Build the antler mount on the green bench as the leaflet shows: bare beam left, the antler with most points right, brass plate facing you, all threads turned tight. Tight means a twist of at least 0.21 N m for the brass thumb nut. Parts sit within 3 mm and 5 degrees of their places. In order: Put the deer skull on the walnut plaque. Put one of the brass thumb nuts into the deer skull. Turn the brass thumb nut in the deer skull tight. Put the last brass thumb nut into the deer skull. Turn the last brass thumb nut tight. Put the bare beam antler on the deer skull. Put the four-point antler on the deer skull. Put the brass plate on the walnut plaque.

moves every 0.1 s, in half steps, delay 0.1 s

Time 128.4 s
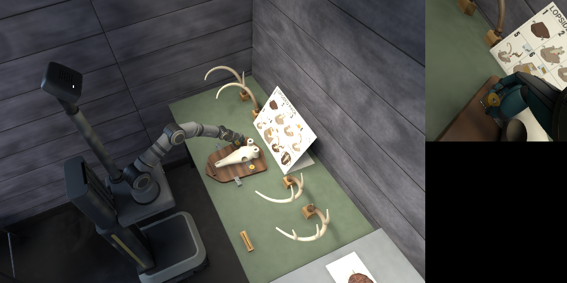C552 R509857519500600500586500552020t509520604i521552605m504553605e434765468

R500498498500508500500
hold
Rt509531488i496484494
hold
hold
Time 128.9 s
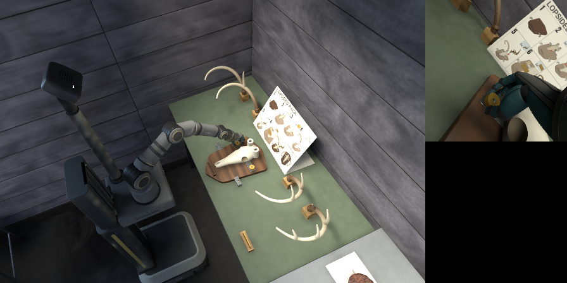C552 R509857519500600500588500547020t509520604i521552605m504553605e433766470

hold
R500498498500506500500
R502496498500510500500
R502498498500514500500
R502496498500516500500t510532488i496483493
R500498498500518500500
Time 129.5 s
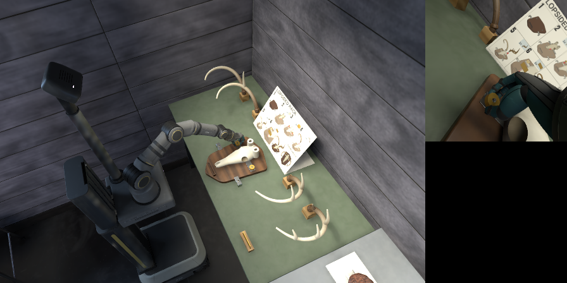C552 R509857519500600500590500544020t510519604i521552605m504553605e432766471

R500496498500518500500
R500498498500518500500
R500498498500518500500
R500498498500518500500
R500496498500516498500
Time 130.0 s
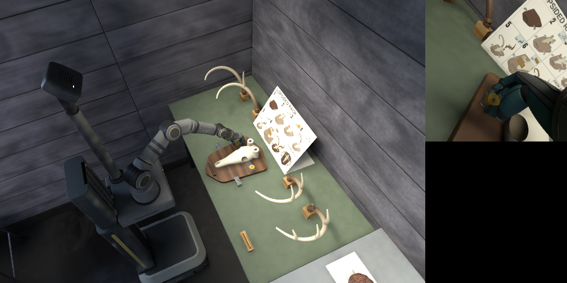C552 R509857519499600500594500534020t511519604i522552605m504553605e428768475

hold
hold
R500498498500504500500
hold
Rt510532487i495483492m501486494
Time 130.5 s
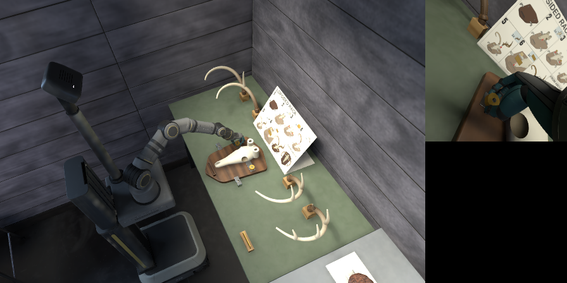C552 R509857519500600500596500527020t511519604i522552605m504553605e426769477

hold
hold
R500498498i498483493m499486494
R500498498500504500500
R500496498500508500500
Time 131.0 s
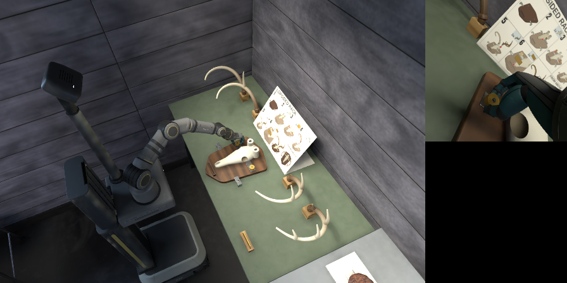C552 R509857519500600500596500527022t513519604i518553605m506553605e426769477

R500496498500514500500
R500496498500516500500
R500496498500514500500
R500496498500510500500
hold
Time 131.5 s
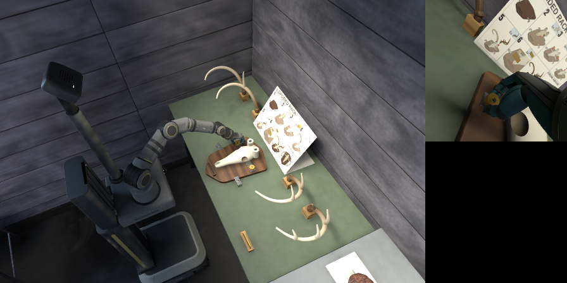C552 R509857519500600500598500521021t513519604i518553605m505553605e424771479

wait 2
Rt507532487m500486493
hold
R500498498500504500500
R500496498500510500500
R500496498500514500500
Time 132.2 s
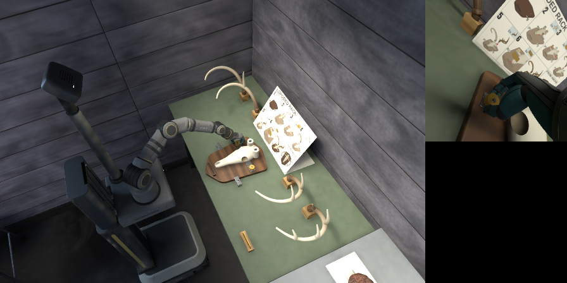C552 R509857519500600500598500518022t512519604i518553605m506554605e423771480

R500496498500516500500
R501496496500514500500
hold
R501496496
hold
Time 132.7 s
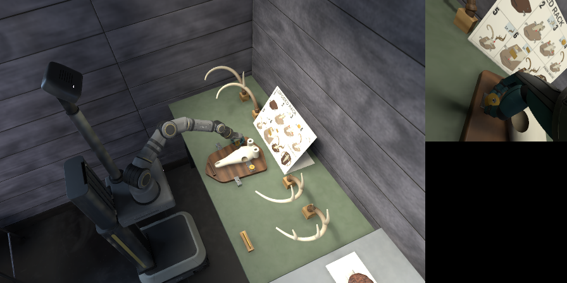C552 R509857519500600500599500511022t511519604i519553605m506554605e422773481

hold
R500496498500508500500
R501496496500512500500
R501496496500516500500
R500496498500516500500
hold
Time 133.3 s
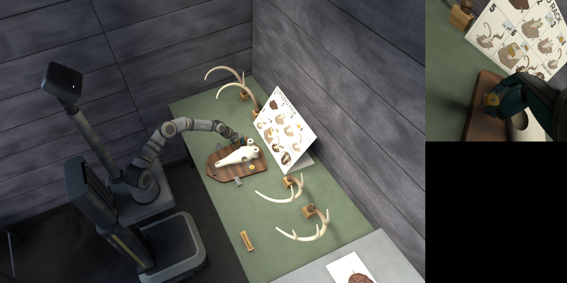C552 R509857519500600500600500504022t511519604i518553605m506554605e421775482

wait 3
Rt511532487i499483493
hold
R500496498500504500500
R498496498500508500500
R498496498500514500500
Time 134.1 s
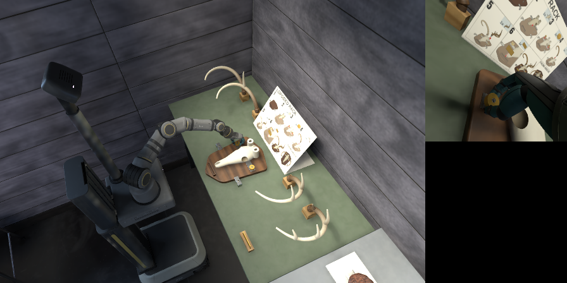C552 R509857519500600500600500502022t511519604i519553605m507554605e420776483

R498498498500518500500
R498498500500518500500
R500498500500516500500
R500498500500512500500
R500496498500510500500t513532487m498485493
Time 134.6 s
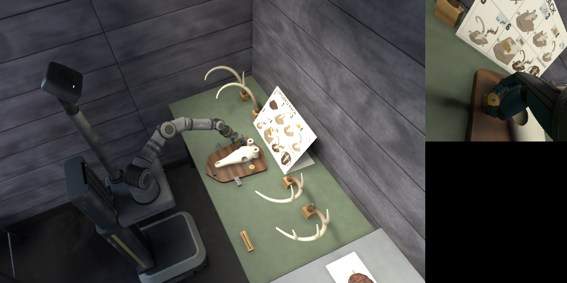C552 R509857519500600500600500492022t510519604i519553605m507554605e420779484

R498496498500508500500
R498496498502508500500
hold
R500498498500500500500
hold
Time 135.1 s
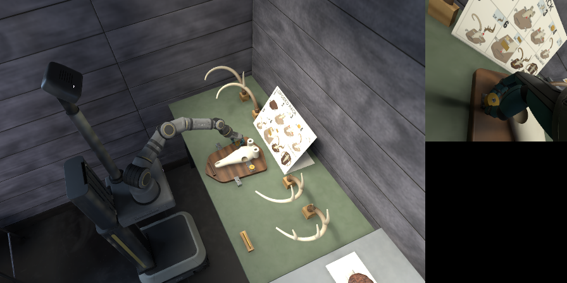C552 R509857519500600500599500488022t510519604i519553605m506554605e419779484

hold
Rt514532486
hold
Rt513532488i498484494
Rt507516496i499492497m499493497
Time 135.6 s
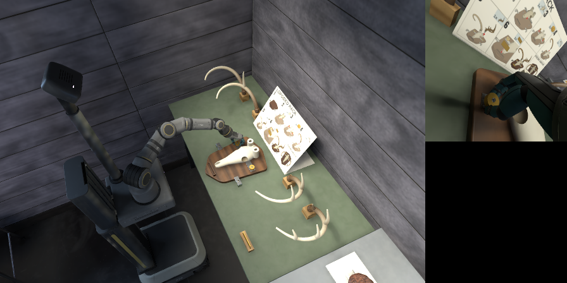C552 R509857518500600499599500490022t511519604i519553605m506554605e419779484

Rt499500500i500499500m500500501
Rt500499500i500501500m500501500
Rt500499500i500502500m500502500
Rt501499500i499502500m500502499
Rt501497500i499503500m500503500
Rt502493500i500509500m500509500
Rt503493500i501510500m500510500
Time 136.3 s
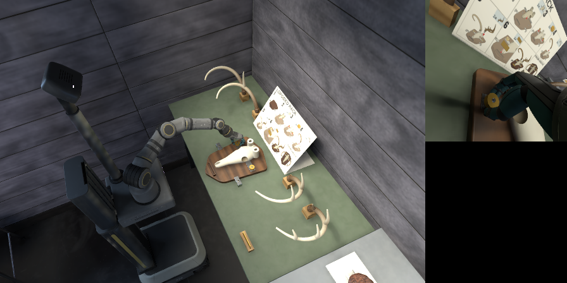C552 R509857519500600500599500489029t510515604i519557605m506558605e419779484

Rt502497500
Rt501500500m499503500
hold
hold
Rt500501500
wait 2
R500456498502498500500t500497500i500503500m500503500
R498414500504494501500t500491500i500509500m500509500
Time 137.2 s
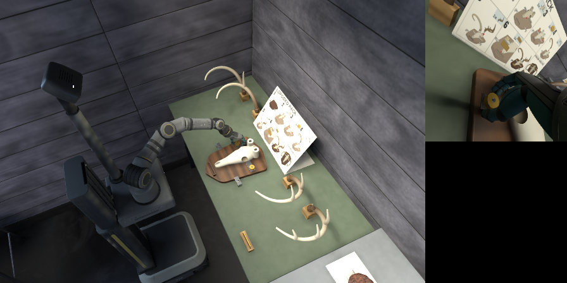C552 R509857519500600500599500489042t512512604i520566605m505566606e419778484

R489378504509482504500t500489500i500511500m500511500
R478370507514472509500i500508500
R462372516519464514500
R450376524521460517500
R438380532523460517500
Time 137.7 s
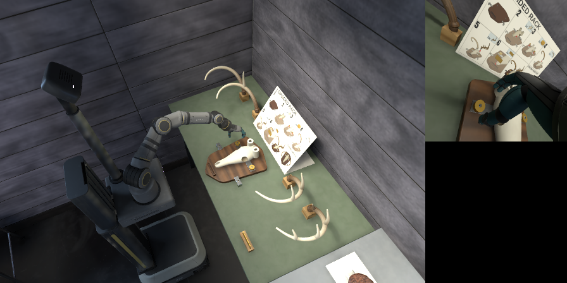C552 R506838520497600506600503501063t512502605i520577606m505577606e417762479

R428384538521460517500
R423388543519460516500
R418394548517458516500
R415400551515458516500
R414406557513458515500
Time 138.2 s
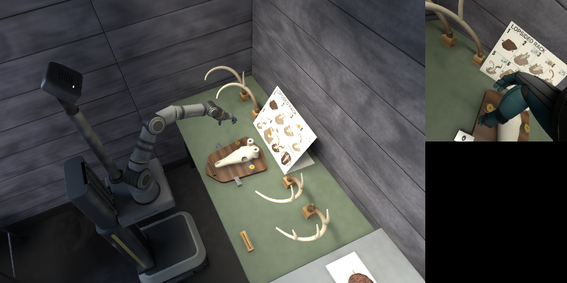C552 R492816528483597516595512528064t512501604i520577606m505577606e415744467

R414420567514458513500
R421436573514458513500
R441460557510468510500
hold
hold
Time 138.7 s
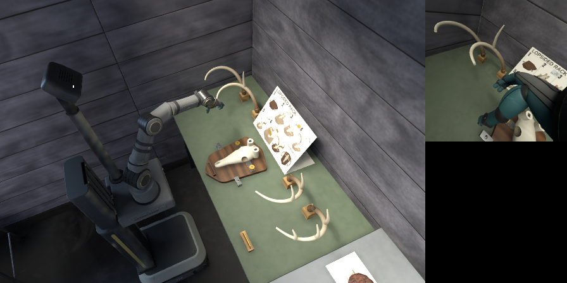C552 R476802540471594518583516553064t512501604i520577606m505577606e413740463

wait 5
R502498498
hold
hold
R502500498
hold
hold
B502502500
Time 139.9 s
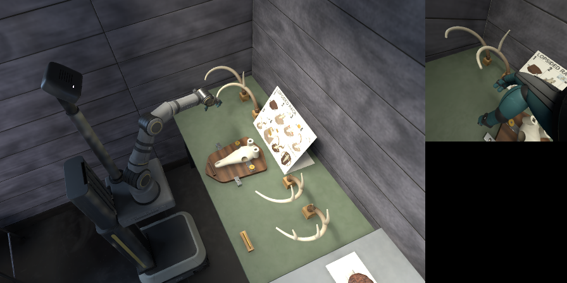C552 R475801542469593518581516556064t512501604i520577606m505577606e414740463

B506506500
B513514500
B520522500
B527529499
B533535499
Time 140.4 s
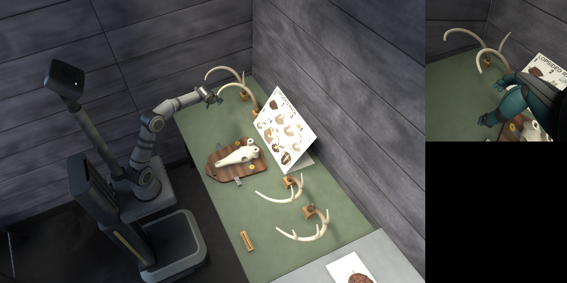C552 R477800550469593518581516556064t512501604i520577606m505577606e418740473

B538541499
B543546500
B546550500
B549553499
B550554499
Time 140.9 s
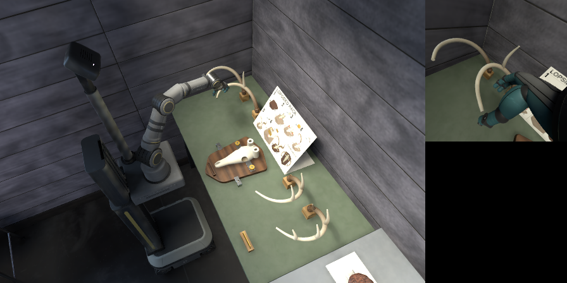C552 R488801578469593518581516556064t512501604i520577606m505577606e428740503

B551554499
B550553499
B548552499
B545549500
B541544500
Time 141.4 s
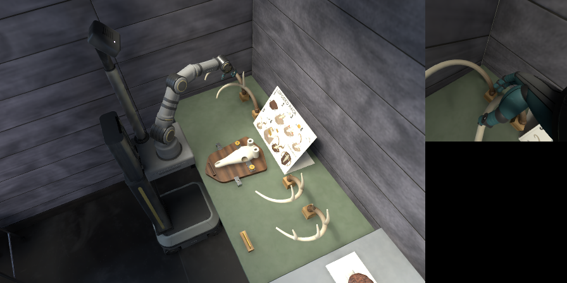C552 R500801609469593518581517556064t512501604i520577606m505577606e439740530

B537539499
B531533499
B525526500
B518519500
B510511500
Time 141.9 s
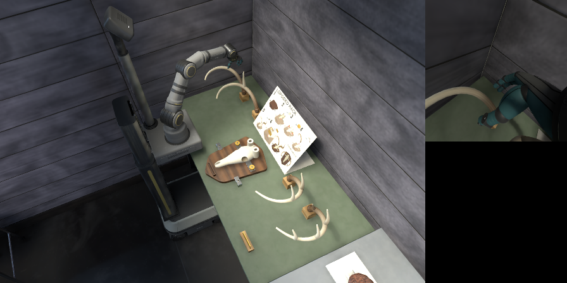C552 R509801633469593518581517556064t512501604i520577606m505577606e448740554

hold
hold
hold
hold
hold
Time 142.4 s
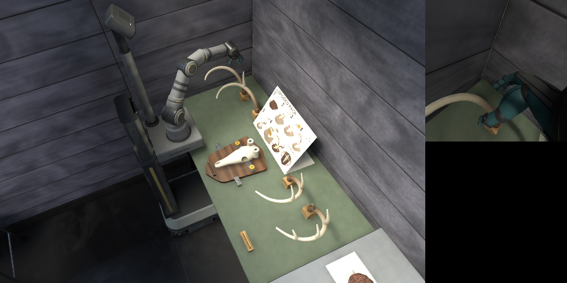C552 R510800636469593518581516556064t512501604i520577606m505577606e449740558

hold
R508526518505494507500
R517554536511488515500
R526578540514480523500
R530586531515476528500
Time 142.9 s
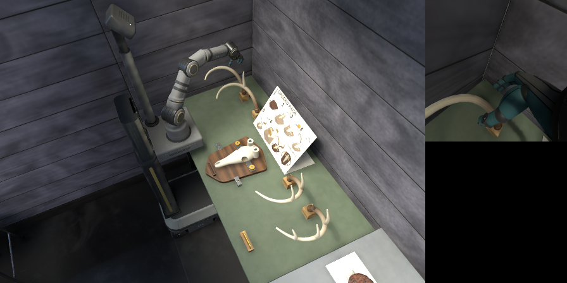C552 R511803639466592519580518558064t512501604i520577606m505577606e451743559

R519578518513474525500
R504568511510476519500
R494546507508482512500
hold
hold
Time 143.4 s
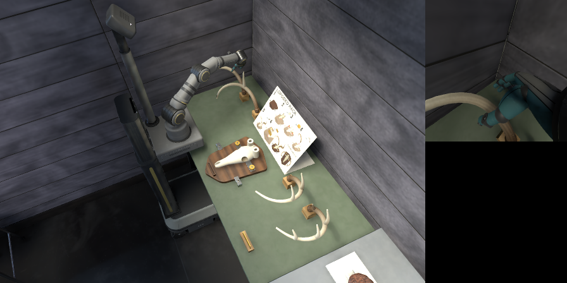C552 R513818643450585518567524571064t512501604i520577606m505577606e464756562

hold
hold
R478532506
R459564512
R448584516
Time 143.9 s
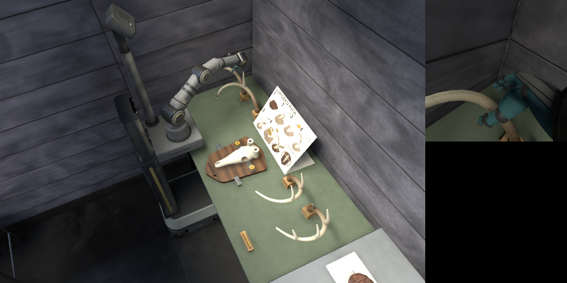C552 R510822644449584518565524572064t512501604i520577606m505577606e464757563

R450580516
R461564512
R470548508
R481530504
hold
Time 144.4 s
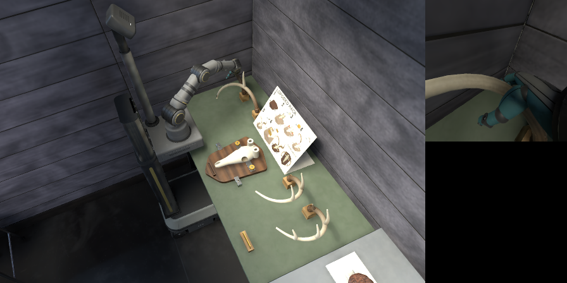C552 R503834647449584518565524572064t512501604i520577606m505577606e463758564

hold
hold
hold
Ri498494500m498494500
Ri498481500m498484500
Ri500487502m498487502
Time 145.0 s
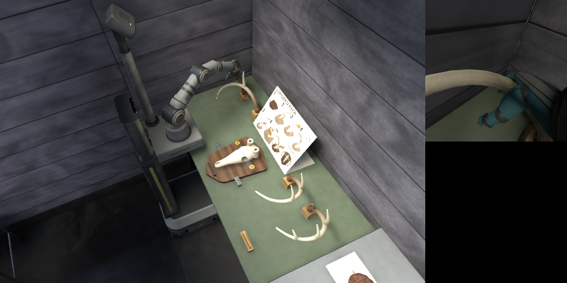C552 R502836647449584518565524572061t512501604i519574606m504575606e463759565

Ri500479497m500480495
Ri500480495m501481493
Ri499480494m501481492
Ri498482491m501483490
Ri498483490m500485489
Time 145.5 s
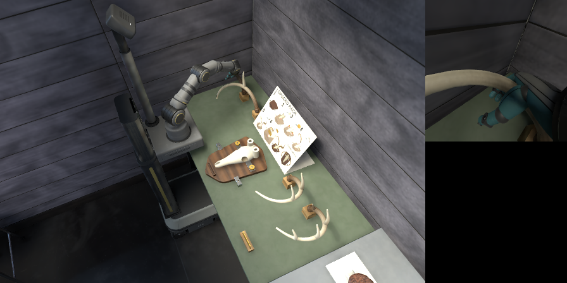C552 R502836647449584518565524572032t512501605i518544601m504546599e463758565

Ri498487490m499486487
Ri499491491m499488486
Ri499495493m501489486
Ri500497494m501492486
Ri500498494m501496488
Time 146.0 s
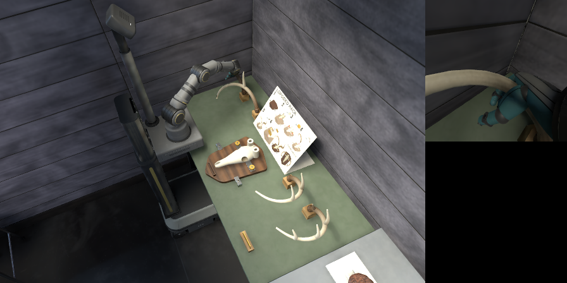C552 R502836647449584518565524572012t512501605i516526586m504525577e463758565

Ri500499494m500499491
Ri500499494m500501493
Ri500499494m500502494
Ri500500494m500502494
Ri500500494m500503494
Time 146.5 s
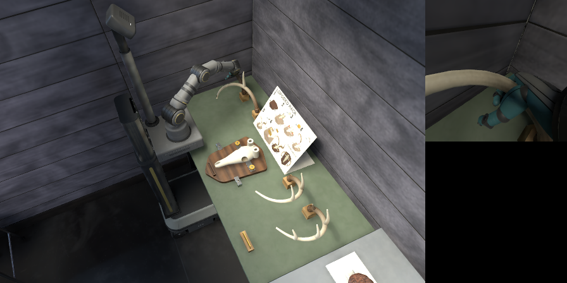C552 R502836647449584518565524572012t512501604i516525577m505525564e463758565

Ri500500494m500503495
Ri500501494m500503495
Ri500501494m500504495
Ri500502495m500504496
Ri500502495m500504496
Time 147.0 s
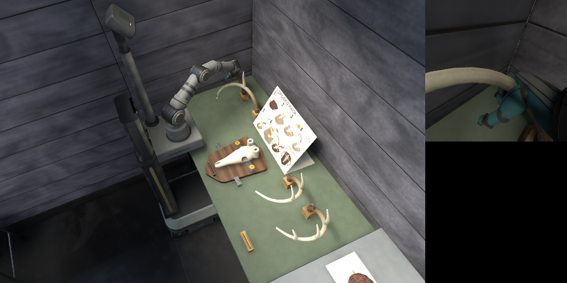C552 R502836647449584518565524572014t512501605i516526568m505530558e463758565

Ri500502495m500504496
Ri500502495m500504496
Rt508503500i501502495m500504496
Rt514515500i501503495
Rt514527500i501503495
Rt510533497i501503496
Rt505536491i500503496
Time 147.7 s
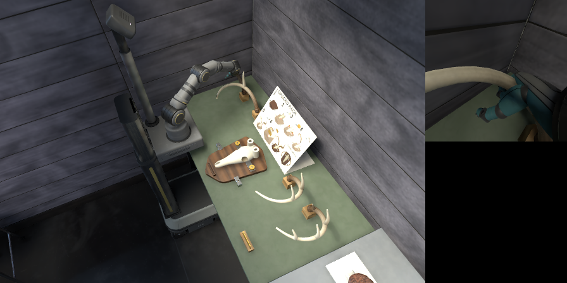C552 R502836647449584519565524572006t524512605i517531558m505531556e463758565

Rt502536484i500504496m499504496
Rt500532480
Rt499524481i499504496
Rt499518482i499503495m500504496
Rt499515483i499502494m501504496
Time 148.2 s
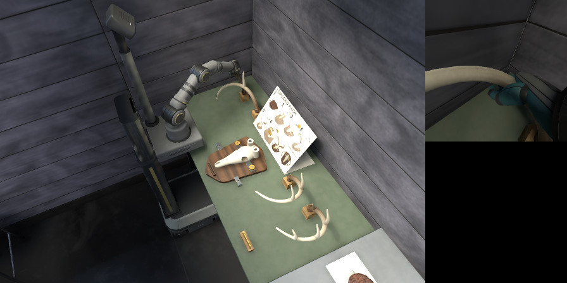C552 R502836647449584519565524572000t528556590i517534556m504532555e463758565

Rt498513485i500502492m502504495
hold
hold
R502498498
R501494496
R501490496
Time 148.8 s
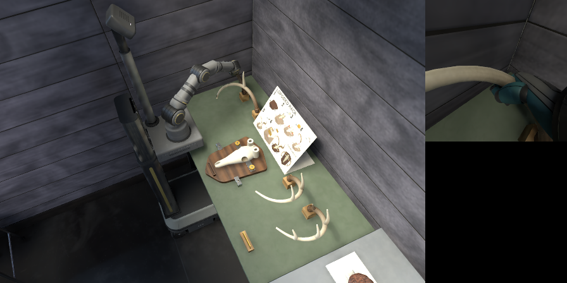C552 R502836647449584519565524572000t529561582i516534556m505532555e463758565

R501486496
R501482496
R502480498
R502480498
R502480498
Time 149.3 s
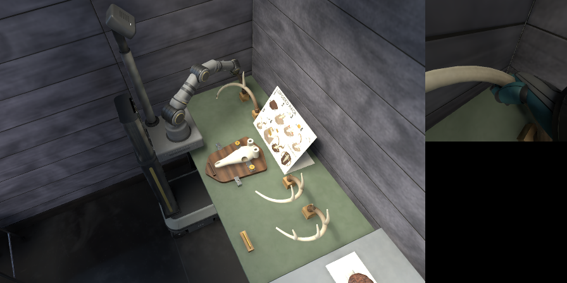C552 R502833647448584519565524572000t529561582i516534556m505532555e463757564

R500480498
R500480498
R500480498
R502480498
R502480498
